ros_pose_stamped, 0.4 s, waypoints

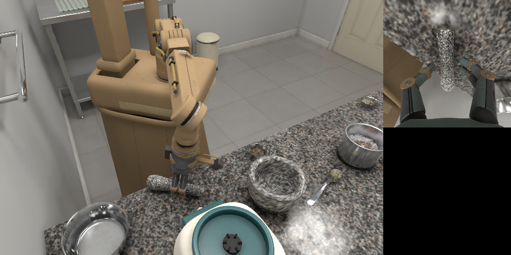R 225 -390 40, -11 -1 -99, 10 -100 0, 43, tips 0 -29 122, 10 28 123, -10 28 123. Camera 374 -760 574, -23 71 -66, 96 30 -2
pose: {position: {x: 0.2251, y: -0.3904, z: 0.0398}, orientation: {x: 0.997, y: 0.048, z: -0.053, w: 0.000}}
gripper: {position: 0.0427}
thumb: {thumb_x: 0.0000, thumb_y: -0.0287, thumb_z: 0.1225}
index: {index_x: 0.0097, index_y: 0.0284, index_z: 0.1231}
middle: {middle_x: -0.0097, middle_y: 0.0284, middle_z: 0.1231}

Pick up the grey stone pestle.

pose: {position: {x: 0.2247, y: -0.3900, z: 0.0204}, orientation: {x: 0.997, y: 0.048, z: -0.052, w: 0.001}}
gripper: {position: 0.0366}
thumb: {thumb_x: 0.0000, thumb_y: -0.0265, thumb_z: 0.1225}
index: {index_x: 0.0097, index_y: 0.0253, index_z: 0.1231}
middle: {middle_x: -0.0097, middle_y: 0.0253, middle_z: 0.1231}
